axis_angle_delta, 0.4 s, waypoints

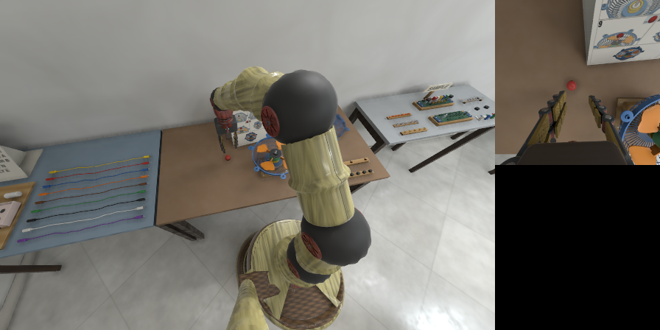R 564 196 121, -1 -1 -100, 11 -99 1, 49. Base. Camera 44 184 791, 51 -8 -86, -15 -99 0

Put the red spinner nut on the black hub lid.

position: 1.0 1.9 -9.6; rotation: 0.09 -0.07 0.99 8.7
base: 0.0 0.0 0.0
